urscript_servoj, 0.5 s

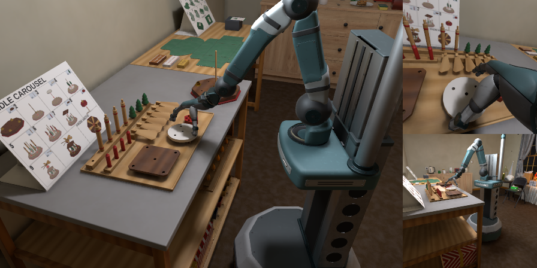R joints 17 10 141 -16 42, 504 -105 817, 36 31 -88, 65 -76 0, 96, tips 15 -22 118, 21 116 118, 4 117 119. Torso joints 474. Base. Camera 423 937 1486, 1 -83 -56, -100 -1 -1
servoj([0.3051, 0.1748, 2.4587, -0.2786, 0.7247])
rq_move(0)
set_thumb([0.015, -0.022, 0.118])
set_index([0.021, 0.116, 0.118])
set_middle([0.004, 0.117, 0.119])
set_torso([0.474])
set_base([0.000, 0.000, 0.0000])

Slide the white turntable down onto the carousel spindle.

servoj([0.3063, 0.2545, 2.4686, -0.3704, 0.7274])
set_thumb([0.015, -0.023, 0.117])
set_base([0.000, 0.000, -0.0006])
